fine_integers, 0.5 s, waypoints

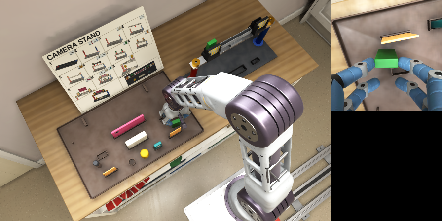R 689 53 68, 1 0 -100, 18 98 0, 33, tips 18 -24 146, 18 24 146, -18 21 145, -18 -20 146. Camera 418 272 1097, 29 -19 -94, -54 -84 0
68862,5296,6757,2890,31229,60,3281,1834,-2437,14647,1842,2445,14639,-1842,2121,14528,-1842,-1952,14560

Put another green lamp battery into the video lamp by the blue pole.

69164,4228,9323,2893,31230,59,1605,1834,-1197,14339,1842,778,14198,-1842,875,14255,-1842,-739,14227
